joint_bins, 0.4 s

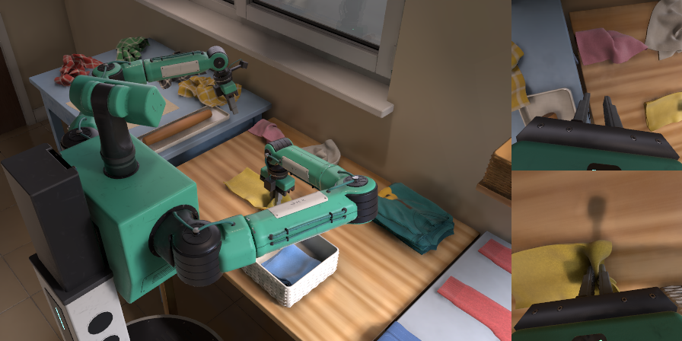R joints 91 21 -104 99 -90 74 -102, 546 -18 17, -1 4 -100, 0 -100 -4, 9. L joints 91 53 -87 82 94 -81 8, 697 359 140, 17 -18 -97, -37 -92 11, 26. Torso joints 512. Base. Camera -336 -861 1114, 54 57 -62, 73 -69 0

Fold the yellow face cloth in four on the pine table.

134 123 130 127 133 137 131 12 128 129 128 129 128 128 128 59 128 128 128 128
